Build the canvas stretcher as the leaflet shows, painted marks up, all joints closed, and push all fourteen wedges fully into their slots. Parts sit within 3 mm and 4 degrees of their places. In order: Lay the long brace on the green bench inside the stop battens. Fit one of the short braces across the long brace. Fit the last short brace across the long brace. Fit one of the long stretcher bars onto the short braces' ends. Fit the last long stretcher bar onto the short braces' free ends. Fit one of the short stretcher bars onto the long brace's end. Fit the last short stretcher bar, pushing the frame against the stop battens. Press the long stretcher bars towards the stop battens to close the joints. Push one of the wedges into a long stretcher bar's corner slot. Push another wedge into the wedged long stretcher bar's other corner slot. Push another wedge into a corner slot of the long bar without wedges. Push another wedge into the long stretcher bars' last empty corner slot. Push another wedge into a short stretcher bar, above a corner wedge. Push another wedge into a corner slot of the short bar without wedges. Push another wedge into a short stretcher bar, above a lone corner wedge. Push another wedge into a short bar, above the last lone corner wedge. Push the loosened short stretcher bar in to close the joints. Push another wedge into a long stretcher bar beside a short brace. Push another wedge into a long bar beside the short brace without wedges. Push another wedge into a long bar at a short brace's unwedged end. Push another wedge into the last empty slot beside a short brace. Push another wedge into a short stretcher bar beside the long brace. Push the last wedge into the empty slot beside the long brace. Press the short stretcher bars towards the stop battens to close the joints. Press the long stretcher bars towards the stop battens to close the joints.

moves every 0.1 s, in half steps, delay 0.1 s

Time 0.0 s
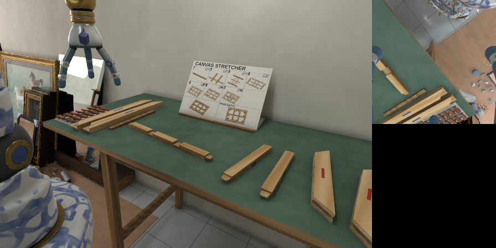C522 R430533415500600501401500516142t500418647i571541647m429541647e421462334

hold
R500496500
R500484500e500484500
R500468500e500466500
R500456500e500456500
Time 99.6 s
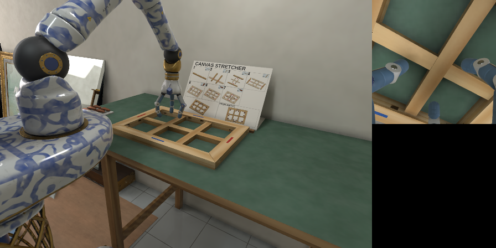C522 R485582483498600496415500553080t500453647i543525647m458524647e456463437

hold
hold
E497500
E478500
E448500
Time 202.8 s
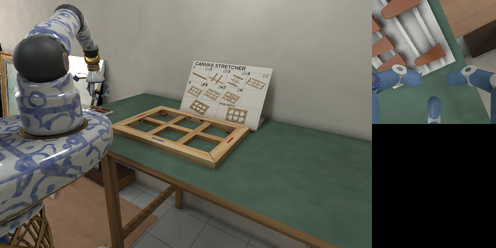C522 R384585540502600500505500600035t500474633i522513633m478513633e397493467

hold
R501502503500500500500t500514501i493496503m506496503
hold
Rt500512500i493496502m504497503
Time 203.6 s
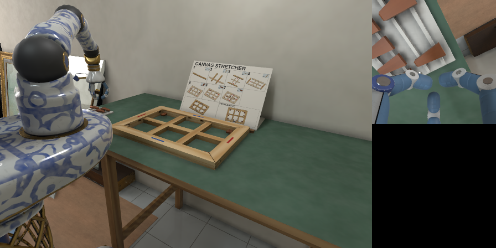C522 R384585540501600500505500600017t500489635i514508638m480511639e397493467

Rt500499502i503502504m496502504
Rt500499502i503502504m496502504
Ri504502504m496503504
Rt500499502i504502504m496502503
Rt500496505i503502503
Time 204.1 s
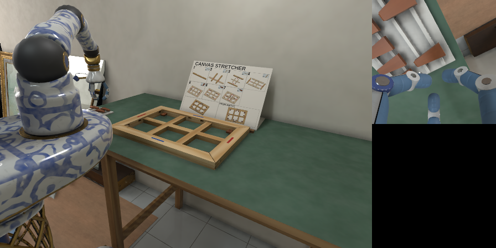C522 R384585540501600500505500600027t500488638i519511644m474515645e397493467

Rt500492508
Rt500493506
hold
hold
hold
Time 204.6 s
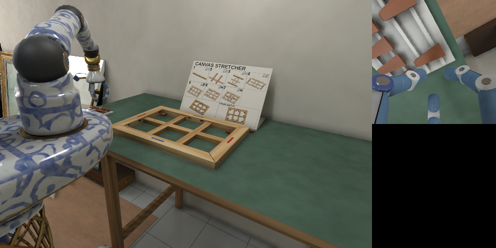C522 R384585541501600500505500600035t500479646i521512647m472516646e397493467

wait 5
R487510495500498500500
R472522488498496499500
R469530486
R475534492
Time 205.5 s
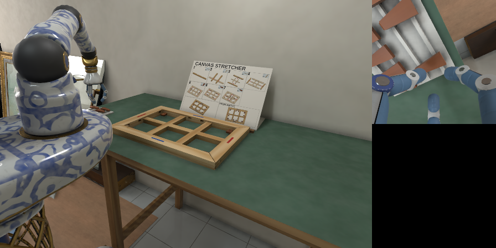C522 R379589538502600499503501600035t500479646i521513647m472516646e395494467

R488530497
R496524500
R499516502
hold
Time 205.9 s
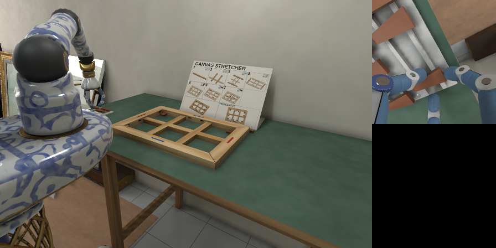C522 R378594537502600499503501600035t500479646i521513647m472516646e394496467

R500504504
hold
hold
R499502502
Rt500503500i492495500m509495500
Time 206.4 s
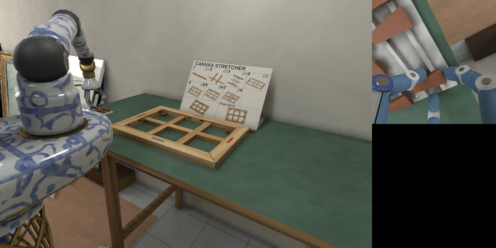C522 R378594537502600499503501600035t500479646i521513647m472516646e394496467

Ri493496501m508496502
Ri493496501m508496501
Ri492495499m509495499
hold
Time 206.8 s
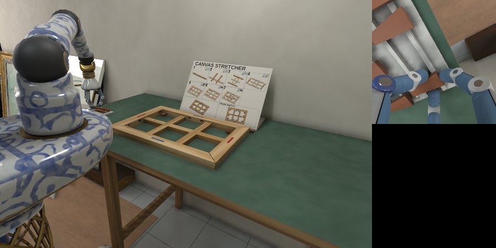C522 R378594537502600499503501600021t500482646i513508648m481511648e393496467

Ri494497499m507496499
Rt500502500i493496498m509495498
Rt500504500i490495497m511493497
Rt500506500i489494496m513492495
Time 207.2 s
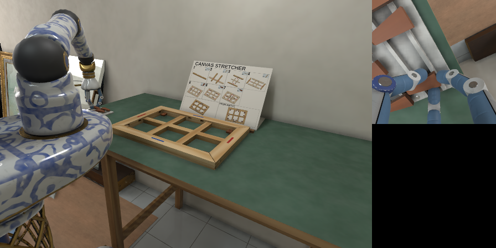C522 R378594537502600499503501600017t500480647i510505648m485509648e393496467

Rt500509498i489494495m513491493
Rt500511496i489495493m512491493
Rt500513493i491497494m510492493
hold
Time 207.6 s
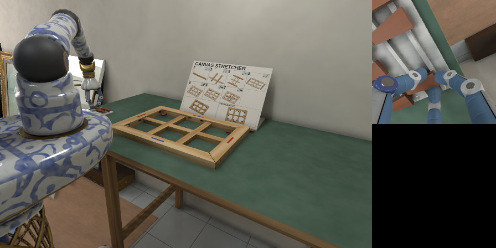C522 R378594537502600499503501600015t500481648i509505648m486509648e393496467

R501498503t500500499i501500500m499499500
R506470501499494502500t500500499m500499500e501474491
R518444497499486502500
R551450488500460500500
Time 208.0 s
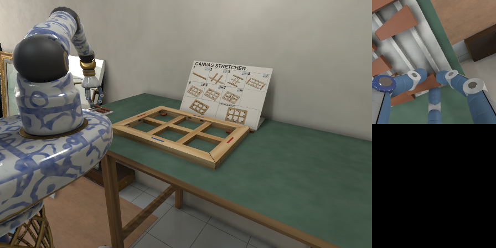C522 R379590537501600499500501600017t500480647i510506648m484510648e394494467

R584474480500434500500
R608492475497416501500
R617498471496406500500
R620502471497404501500
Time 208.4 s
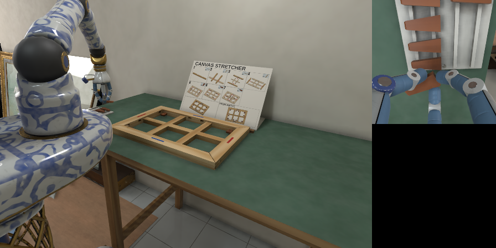C522 R401584531502600500443501582018t500481647i510506648m484510648e409479463

R618502472497404501500
R621502472497404501500
R620502471497404501500
R620502471497404501500
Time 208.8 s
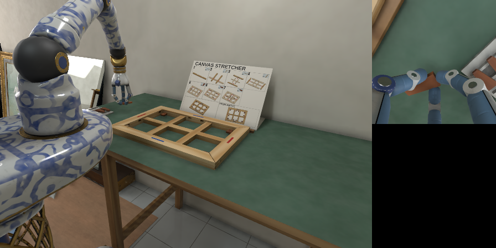C522 R424584526501600501405501533018t500481647i510506648m484510648e424475460

R620502471498404499500
R621502472498404499500
R620502471497404501500
R617502471497408501500
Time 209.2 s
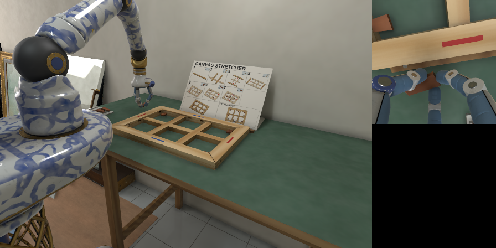C522 R453584518501600501411502454018t500481647i510506648m484510648e449474452

R606502474500414500500
R594504479500422500500
R581510481500434500500
R557532487500454500500
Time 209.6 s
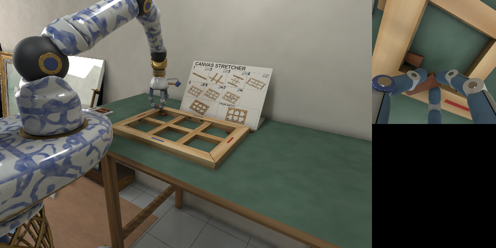C522 R474585513500600502451502413018t500481647i510506648m484510648e463478445

R532546493500474500500
R513534498500488500500
R503512502
hold
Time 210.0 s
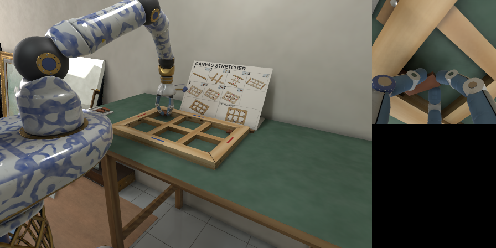C522 R479591512500600502462502407018t500481647i510506648m484510648e467483444

hold
R491508511492496505500
R486514520488494509500
R486512520490496506500
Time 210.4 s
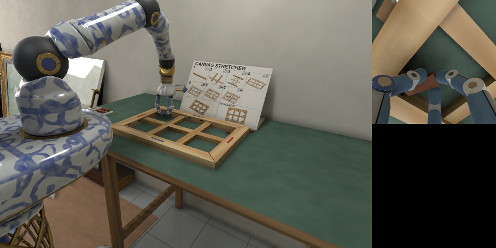C522 R477592514497600498465497407018t500481647i510506648m484510648e467488447

R489506514491498499500
R491500511
R493502512
R495502509
